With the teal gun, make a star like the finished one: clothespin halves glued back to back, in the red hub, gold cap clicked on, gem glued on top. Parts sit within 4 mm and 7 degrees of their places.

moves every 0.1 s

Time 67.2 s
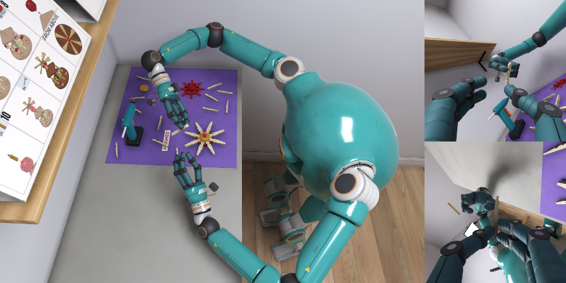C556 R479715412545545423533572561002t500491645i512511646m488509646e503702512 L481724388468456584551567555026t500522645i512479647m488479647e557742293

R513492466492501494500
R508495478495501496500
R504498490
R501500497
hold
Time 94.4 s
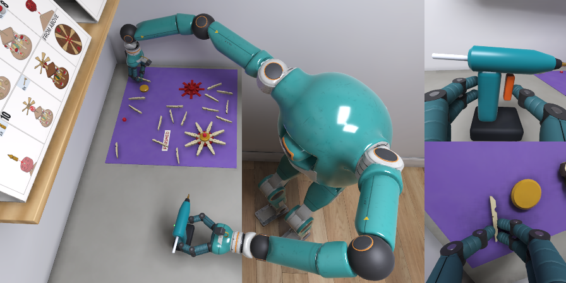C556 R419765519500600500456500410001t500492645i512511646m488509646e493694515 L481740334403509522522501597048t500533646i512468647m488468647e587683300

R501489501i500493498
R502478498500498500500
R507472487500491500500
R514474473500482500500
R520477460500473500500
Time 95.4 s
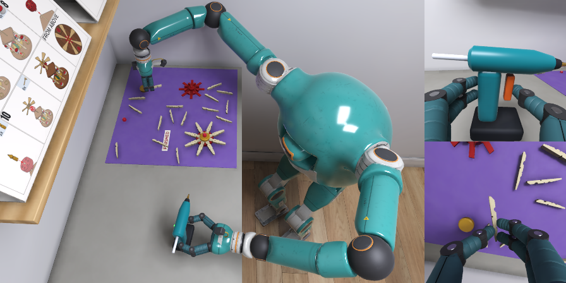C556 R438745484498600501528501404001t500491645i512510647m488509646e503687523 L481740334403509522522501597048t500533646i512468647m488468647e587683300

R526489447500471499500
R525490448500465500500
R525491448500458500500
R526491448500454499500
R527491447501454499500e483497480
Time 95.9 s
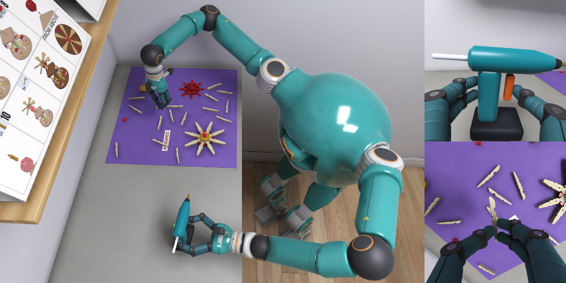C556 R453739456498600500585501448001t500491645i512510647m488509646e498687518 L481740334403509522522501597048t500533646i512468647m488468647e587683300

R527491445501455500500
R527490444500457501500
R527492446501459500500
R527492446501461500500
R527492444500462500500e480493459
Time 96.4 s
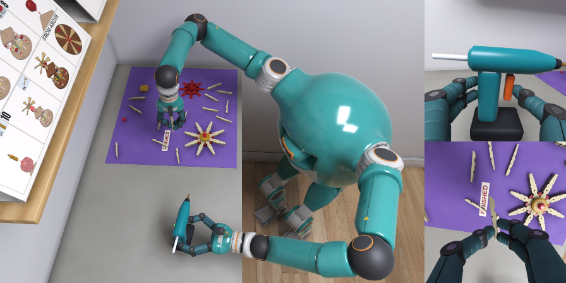C556 R468735427498600500597502524001t500491645i512510647m488509646e487685502 L481740334403509522522501597048t500533646i512468647m488468647e587683300

R528491445500462500500
R528491445501462500500
R527492446501463500500
R527492445500463500500
R528492445500462500500e494496445
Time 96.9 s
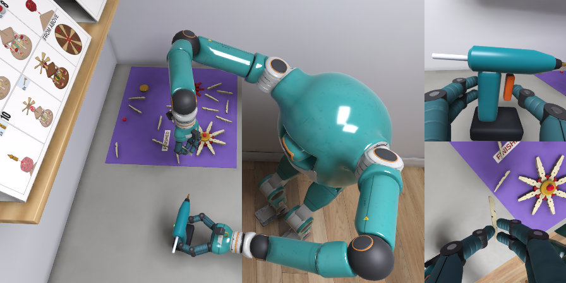C556 R484730397498600499558502581001t500491645i512510647m488509646e479682475 L481740334403509522522501597048t500533646i512468647m488468647e587683300

R527492447501463501500e499494445
R522493453501466501500
R516495459500471500500
R507497461500482500500
R501498461
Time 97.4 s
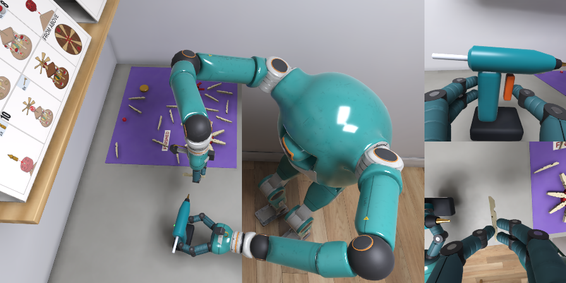C556 R493727373498600500512500599001t500491645i512510647m488509646e481681448 L481740334403509522522501597048t500533646i512468647m488468647e587683300

R498499469
R496499479
R497500490
hold
R500500500
hold
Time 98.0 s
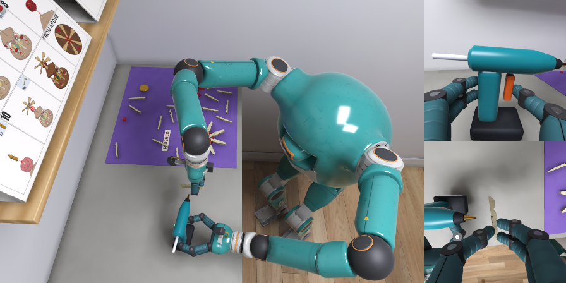C556 R492727365498600500513501599001t500491645i512510647m488509646e483681439 L481740334403509522522501597048t500533646i512468647m488468647e587683300

hold
R498500497500496500500
R497500493500493500500
R496500492500492500500
R496500493500493500500
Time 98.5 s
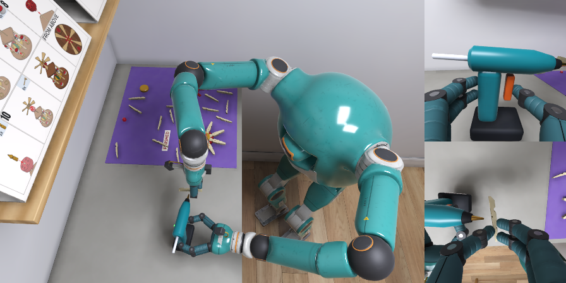C556 R490727362498600499503501600001t500491645i512510647m488509646e484682437 L481740334403509522522501597048t500533646i512468647m488468647e587683300

hold
R500500499
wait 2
Lt500493498i500505499m500506499
Lt500488497i500509499m500509499
Li500510498m500510498
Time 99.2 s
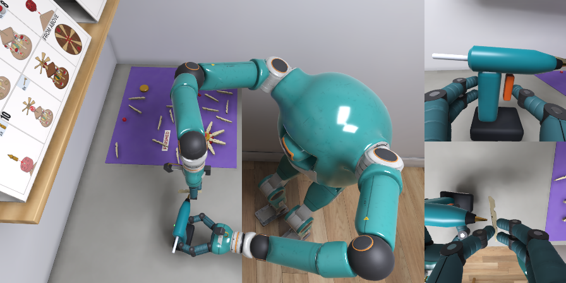C556 R490727362498600499501501600001t500491645i512510647m488509646e484682436 L481740334403509522522501597047t500532645i512468647m488468647e587683300

Lt500487497i500510498m500511498
Li500510498
Lt500488497
hold
Ri500493497 Lt500491498i500507499m500507499
Lt500493498i500505499m500506499
Lm500505499
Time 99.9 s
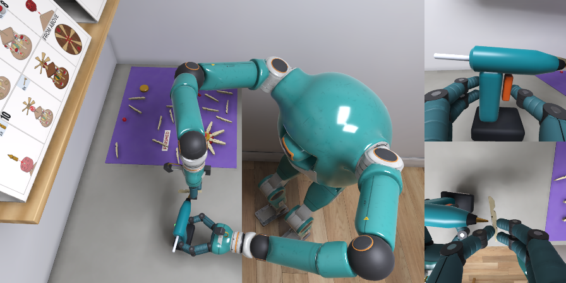C556 R490727362498600499501501600001t500491645i512510647m488509646e484682436 L481740334403509522522501597042t500530645i512471647m488470647e587683300

Lt500495499i500504499m500505499
Lm500504499
Lt500495499
hold
Li500504499
Lm500504499
hold
Lt500495499
hold
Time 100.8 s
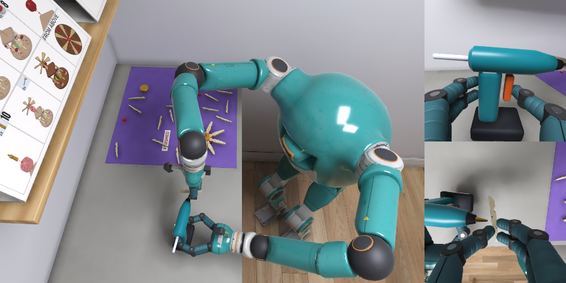C556 R490727362498600499501501600001t500491645i512510647m488509646e484682436 L481740334403509522522501597045t500532645i512469647m488469647e587683300

hold
R502500512
R503500524
R497502533500503500500
R488505537499507500500
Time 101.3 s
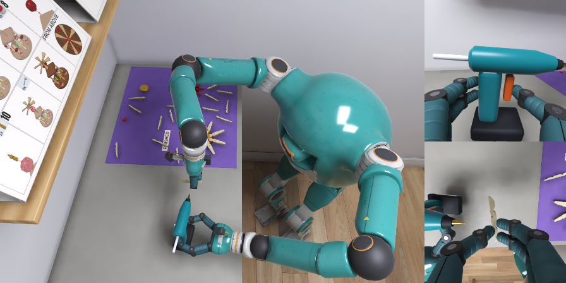C556 R489728372498600499504501600001t500491645i512510647m488509646e481682444 L481740334403509522522501597046t500532645i512469646m488469647e587683300

R471509537498516499500e491503543
R457511535497525498500
R450513533497528497500 Li500504500
R448514533496528497500
R449514533497528497500
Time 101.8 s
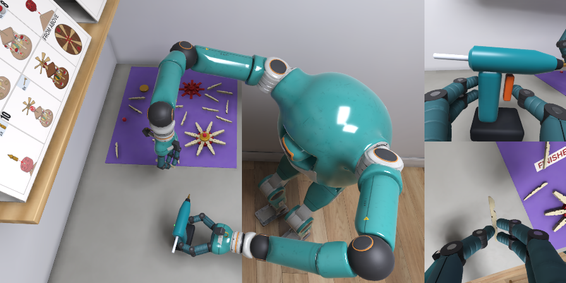C556 R465734390500600493549506587001t500491645i512510647m488509646e477686466 L481740334403509522522501597046t500532645i512469647m488469647e587683300

R450514532497528497500
R450514532497530496500
R449515533496532496500
R450517533497529496500e500508513
R451518532498524497500e500507507
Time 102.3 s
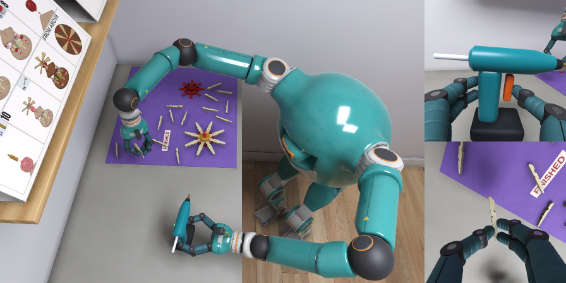C556 R438743407503599487587503549001t500491645i512510647m488509646e477692477 L481740334403509522522501597046t500532645i512469647m488469647e587683300

R452520530498521497500e498510501
R454523529498520497500e497513495
R461524525498518497500
R470524519499516497500
R481521512499510499500
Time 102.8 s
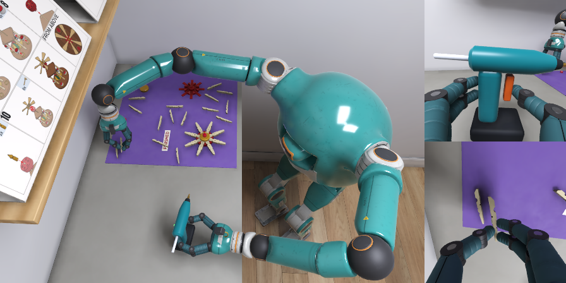C556 R416755419505598483599498517001t500491645i512510647m488509646e475698473 L481740334403509522522501597046t500532645i512469647m488469647e587683300

R491516505
R497509502
hold
hold
hold
R498503500t500506498
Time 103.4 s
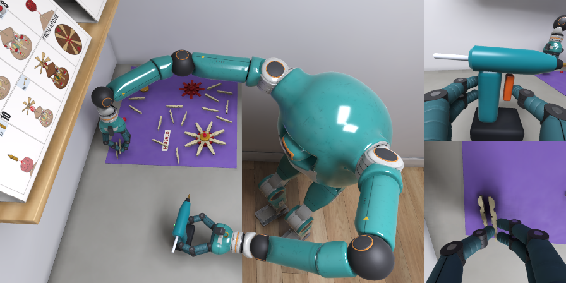C556 R415759420504598482599499516001t500491645i512510647m488509646e475701473 L481740334403509522522501597046t500532645i512469647m488469647e587683300

R495507500500501500500
R495508499
R495505499
R496503499
R497501500t500505498i500495498m500496498
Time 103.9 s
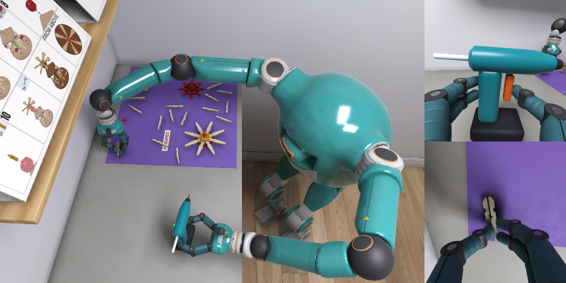C556 R413761420504598482599499515001t500491646i512510647m488509646e474703469 L481740334403509522522501597046t500532645i512469647m488469647e587683300

R498500500t500502499i500498499m500499499
Rt500499500i500501500m500501500
Rt500498500i500502500m500502500
Rt500497500i500503500m500503500
Rt500496500i500504500m500504500
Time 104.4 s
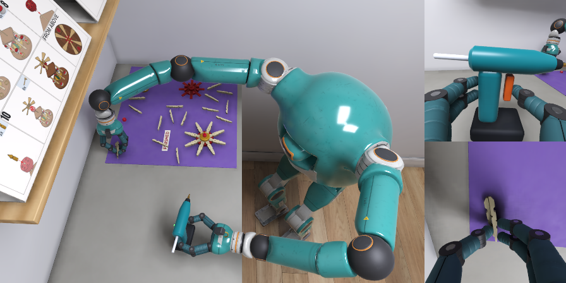C556 R412762420504598482599499515005t500488646i512512647m488511646e474703468 L481740334403509522522501597046t500532645i512469647m488469647e587683300

Rt500491500i500508500m500508500
Ri500506500
hold
Ri500502500
hold
hold
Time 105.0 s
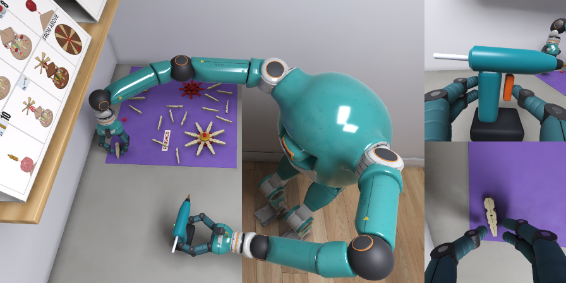C556 R412762420504598482599499515022t500479646i512519647m488519646e474703468 L481740334403509522522501597046t500532645i512469647m488469647e587683300

hold
hold
R499502501506497500500
R498504501512495501500
R498505499513495502500
R499506500511496502500t500505500i500495500m500496501
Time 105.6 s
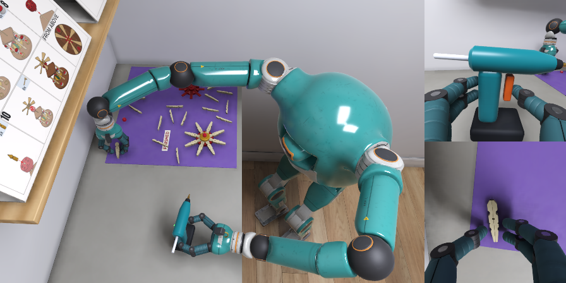C556 R411764420502600497598498521022t500479646i512519647m488519646e474703461 L481740333403509522522501597046t500532645i512469647m488469647e587683300

R499506501506498502500t500506500
R500505501502499501500t500506500i500495500m500495500
Rt500506500i500494500m500494500
Rt500506500i500495500m500494500
Rt500502500i500499500m500494500
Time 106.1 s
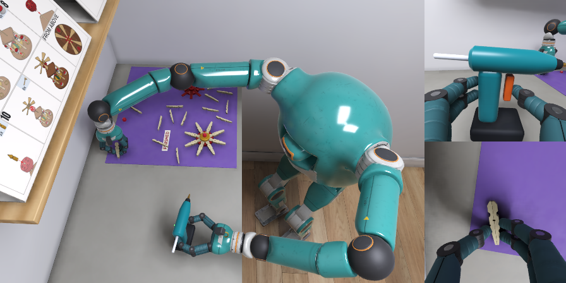C556 R411764420501600501597499523010t500486647i512513648m488513648e474703459 L482740334403509522522501597046t500532645i512469647m488469647e587683300

R500503501t500504498i500497499m500497499
Rt500507496i500495497m500495497
Rt500510496i500493497m500494497
hold
hold
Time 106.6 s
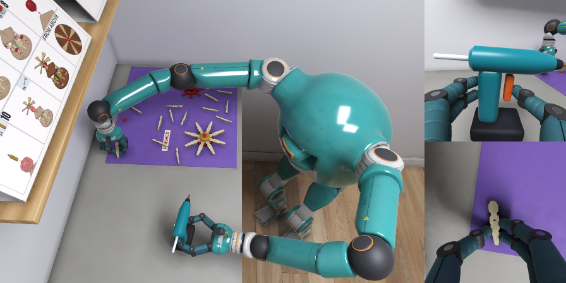C556 R411765420501600501597499523008t500487645i512513647m488512647e474703459 L481740334403509522522501597046t500532645i512469647m488469647e587683300

Rt500508497
Ri500493498
hold
hold
hold
R501492501
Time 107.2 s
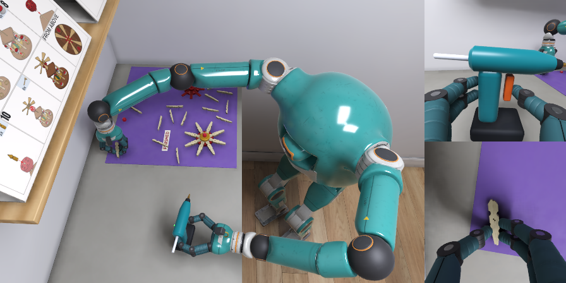C556 R411765420501600501597499523008t500487645i512513647m488512646e474703459 L482740334403509522522501597046t500532645i512469647m488469647e587683300

R501480501
R501469500i500493497
R501465500
R500471500
R500481500i500495498m500495498
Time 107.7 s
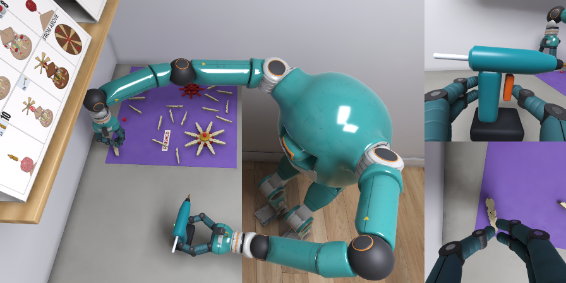C556 R411750420501600501597499523000t500493643i512507645m488508645e475697457 L481740334403509522522501597046t500532645i512469647m488469647e587682300

R500491500t500503499i500498500m500497499
Rt500498503i500502503m500500502 Lt500495500i500505499
Rt500499503i500500502m500499502
Rt500500502i500498501
Rt500501500i500499500m500499500
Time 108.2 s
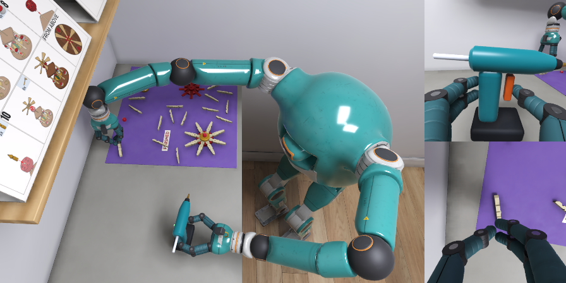C556 R411748420501600501597499523000t500494645i512506646m488506647e475696457 L481740334403509522522501597046t500533646i512469647m488469647e587683300

Rt500504498i500496499m500496499
Rt500507497i500494498m500494498
hold
hold
Rm500496498
Rt500506497
hold
Rm500496498
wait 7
R501503501t500503499i500498499m500498499
R502506502500499499500t500492500i500508500m500508500
R502507503t500481501i500518501m500518501
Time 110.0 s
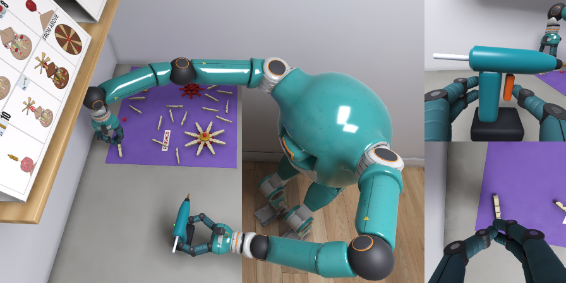C556 R411749421502600501597498524000t500495644i512505646m488505646e475696457 L481740334403509522522501597046t500533646i512469647m488469647e587683300

R502508503500499499500t500479501i500518501m500521501
R502508503500498499500t500483501i500516501
R502507502i500509500
R502507502500499499500
R502508502500499499500t500499500
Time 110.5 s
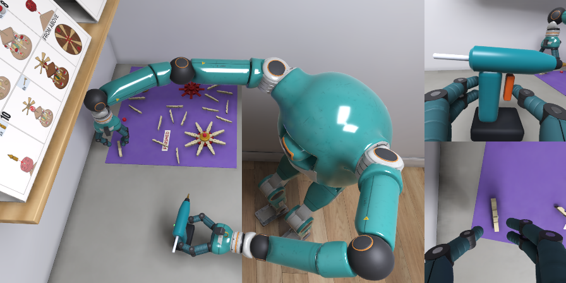C556 R412753422503600501597497526035t500473646i512525647m488526647e475698460 L481740334403509522522501597046t500533646i512469647m488469647e587683300

R502508503
R502507503500499499500
R503507503501498499500
R503507502
R502508503500499499500
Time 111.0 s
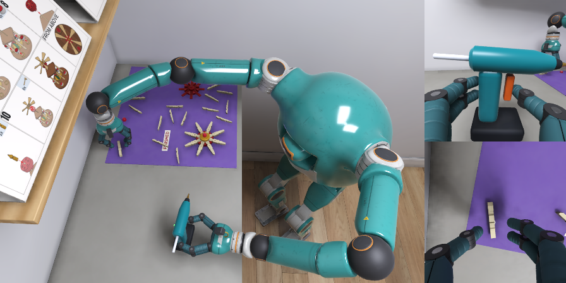C556 R414757423505600502596495528036t500473646i512526647m488526647e474700462 L481740334403509522522501597046t500533646i512469647m488469647e587683300

R502508503500499499500
R501509502
R500509501500499500500
R500510500
R501510500
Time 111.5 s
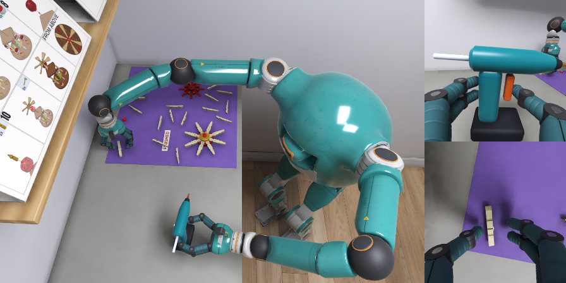C556 R414762424506600502595494530036t500473646i512526647m488526647e474702463 L481740334403509522522501597046t500533646i512469647m488469647e587683300

R502506501
R504501502
R505497502
R506496502
R507495501
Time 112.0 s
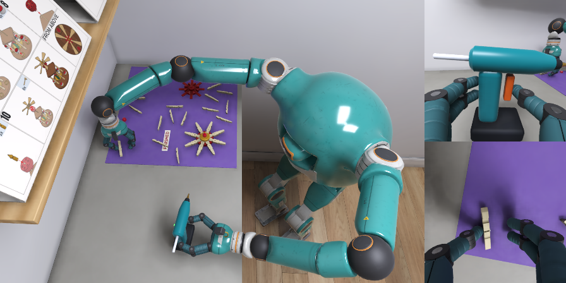C556 R416763425506600502595494530036t500473646i512526647m488526647e474702467 L481740334403509522522501597046t500533646i512469647m488469647e587683300

R506494501t500504500i500496500m500495500
R504490501499500502500t500505500i500495500m500494500
R501487501499500504500t500505500i500495500
R501487500499500504500t500501500i500499500m500498500
R501489500499500502500t500505499i500497499m500496499
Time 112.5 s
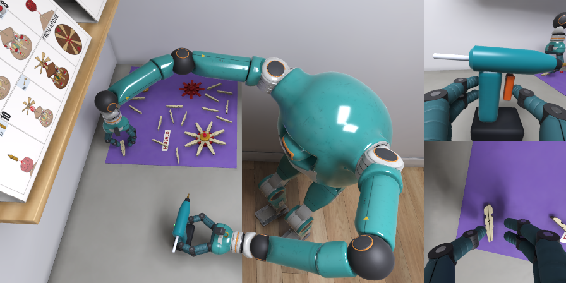C556 R418758426501600501595499530026t500478646i512521647m488521647e475698473 L481740334403509522522501597046t500533646i512469647m488469647e587683300

R500494500499500501500t500502500i500498500m500498500
Rt500503499i500498499m500497499
R500500500t500500501i500499500m500501500
Rm500501500
R500501500
R497506496500501500500
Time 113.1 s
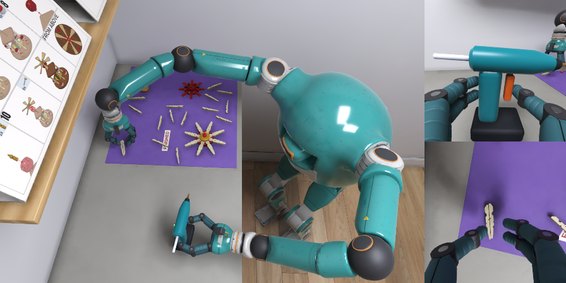C556 R418756426500600500595500530022t500480646i512519646m488519646e475698474 L481740334403509522522501597046t500533646i512469647m488469647e587683300

R495512493500501499500t500500499
R495515493
R497514496
R499511498
R500509500t500503500i500497500m500496500
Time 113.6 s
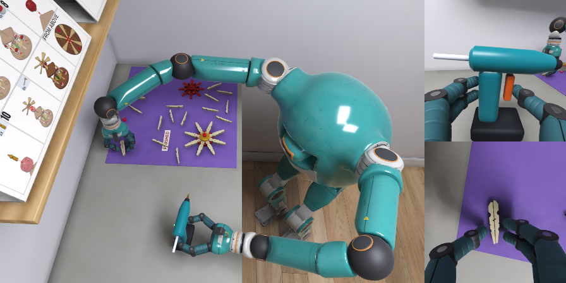C556 R416764423501600500596499529022t500480645i512519646m488519646e474701469 L481740334403509522522501597046t500533646i512469647m488469647e587683300

R500507500t500504500i500496500m500495500
R500505500
Rt500504500i500496500m500495500
Rt500504500i500496500m500495500
Rt500504500i500496500m500495500
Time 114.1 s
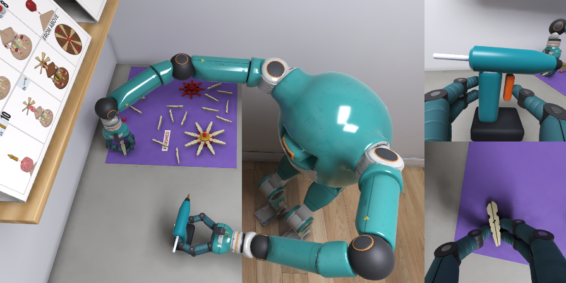C556 R417765423501600500596499529012t500485645i512514646m488516647e474702469 L482740334403509522522501597046t500533646i512469647m488469647e587683300

Rt500499500i500501500m500495500
Ri500501500m500494500
Rt500499500
Rm500493499
Rm500492499
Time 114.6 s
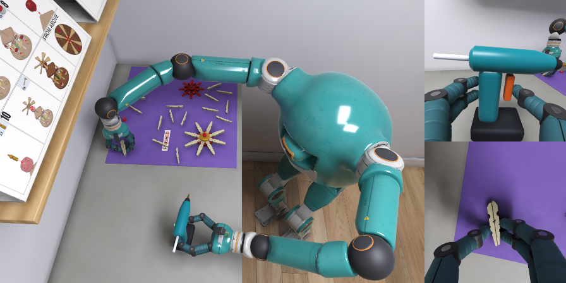C556 R417764423502600500596498529013t500484645i512515647m488515648e474702469 L482740334403509522522501597046t500533646i512469647m488469647e587683300

hold
Rm500492499
Rm500492499
Rm500491499
hold
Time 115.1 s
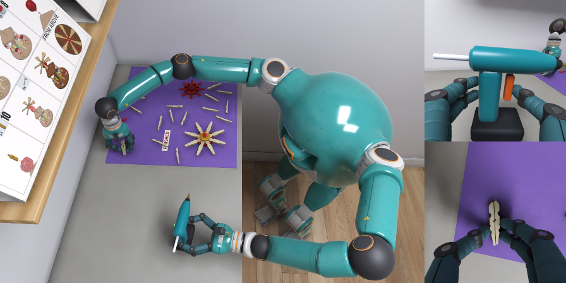C556 R417764423502600500596498529013t500484646i512515647m488513648e474702469 L482740334403509522522501597046t500533646i512469647m488469647e587683300

R498503500m500496498
R497500500t500499500m500499498
R498497500t500498500i500502500m500505498
R500496500t500498500i500502500m500507499
hold
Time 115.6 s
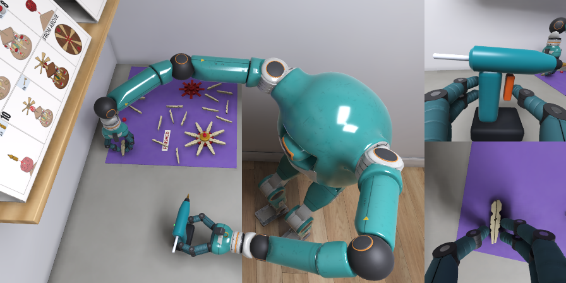C556 R416764423501600500596499529015t500482646i512516647m488514646e474702469 L481740334403509522522501597046t500533646i512469647m488469647e587683300

R500501500t500499500
R500503500t500505500i500495500m500496500
R500504500
R500503500t500505500i500495500
Rt500500499i500499500m500495500
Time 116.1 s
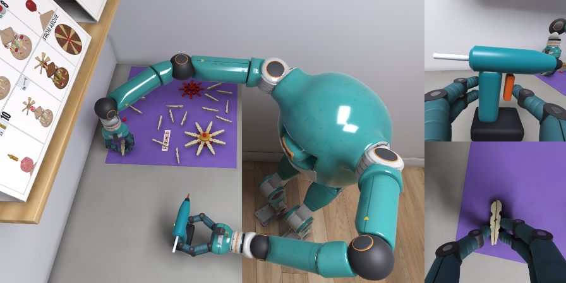C556 R416764423501600500596499529011t500485646i512515647m488512646e474702469 L482740334403509522522501597046t500533646i512469647m488469647e587682300

Rt500500499i500500499m500495500
Rm500495500
Ri500498500m500500499
Rt500504499i500495499m500498499
Rt500508497i500493498m500496498
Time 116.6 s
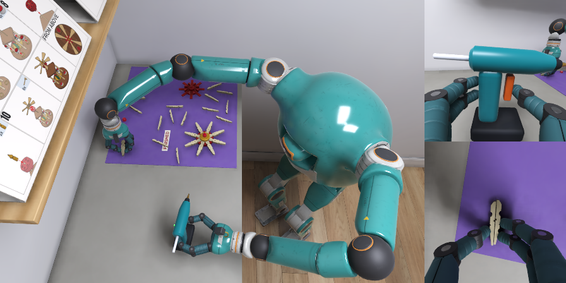C556 R416765423501600500596499529010t500485645i512514647m488510646e474702469 L482740334403509522522501597046t500533646i512469647m488469647e587683300

Rt500508497m500495498
Ri500493498
Rm500495498
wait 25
R500499500
R500491500
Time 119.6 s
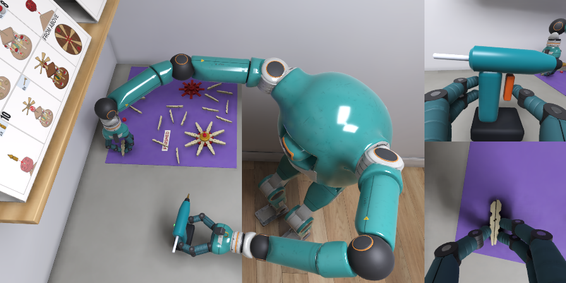C556 R416764423501600500596499529009t500485645i512514647m488510646e474702469 L481740334403509522522501597046t500533646i512469647m488469647e587683300

R500480500
R500470500
R501466500
R501472501
R500482501
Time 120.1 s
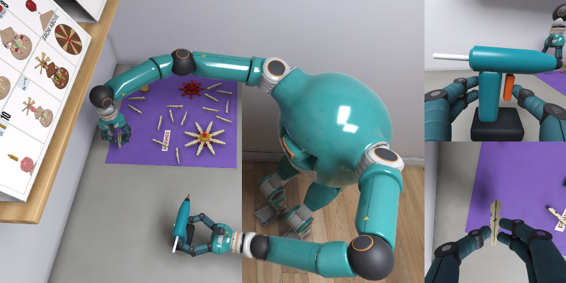C556 R416751423501600500596499529009t500485645i512514647m488510646e475696469 L481740334403509522522501597046t500533646i512469647m488469647e587683300

R500491500
hold
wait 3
B500500499
Ri500493497 B501501497
B502503494
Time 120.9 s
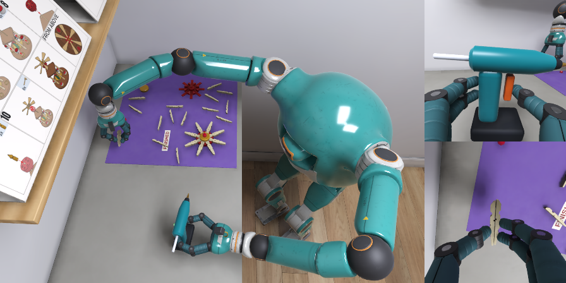C556 R416748423501600500596499529009t500485645i512514647m488510646e475695468 L481740334403509523523501597046t500533646i512469647m488469647e587683300

B502504492
Ri500494498 B502505490
B503506488
B504507486
B504508485
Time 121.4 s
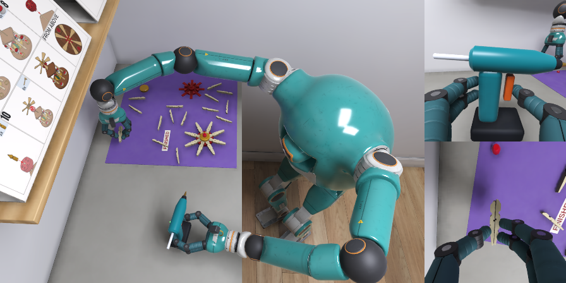C556 R416748428501600500597499525009t500485645i512513647m488510646e477695470 L478740336404509527527501596046t500533646i512469647m488469647e582683297

B504508484
B505508483
B505508483
B504508483
B504508484
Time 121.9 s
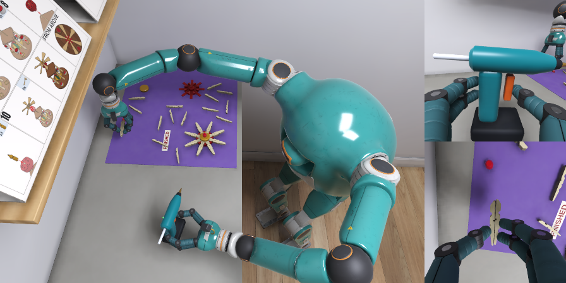C556 R417748435501600500598499519009t500485645i512513647m488510646e481695473 L472740339406509533533501594046t500533646i512469647m488469647e574683294

B504507485
B504507486
B503506488
B503505490
B502504492
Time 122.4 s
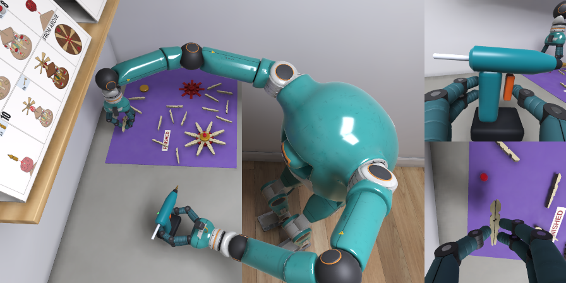C556 R418748440501600500599499514009t500485645i512513647m488510646e483695476 L469740342408509537537501593046t500533646i512469647m488469647e568683292

B501503494
hold
B501500498
B501501497
B502503493
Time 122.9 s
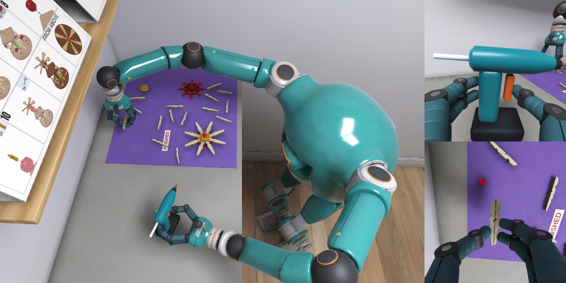C556 R418748442501600500599499512009t500485645i512513647m488510646e484695476 L467740343408509539539501592046t500533646i512469647m488469647e566683291

B503505490
B504507487
B504508485
B504508484
B504507484
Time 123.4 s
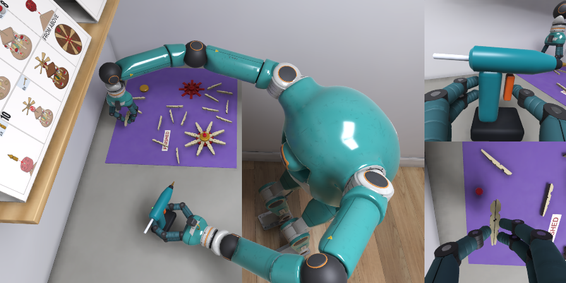C556 R420748447501600500600499508009t500485645i512513647m488510646e487695478 L464740346410509543543501590046t500533646i512469647m488469647e560683290

B503507486
B503506488
B502504491
B502502495
hold
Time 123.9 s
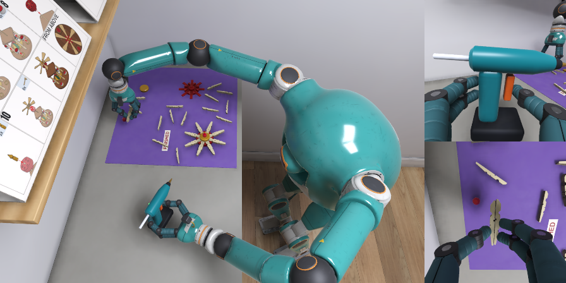C556 R421748451501600500600499504009t500485645i512513647m488510646e489695480 L461740348412509547547501588046t500533646i512469647m488469647e554683288

B500501498
B500502496
B501504493
B501505491
B501506488
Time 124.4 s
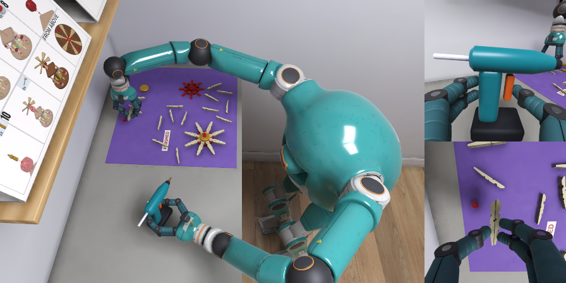C556 R422748453501600500600499502009t500485645i512513647m488509646e491695481 L460740350413509548548501588046t500533646i512469647m488469647e552683288

B502507486
B502508485
B502508484
B502508484
B502509483
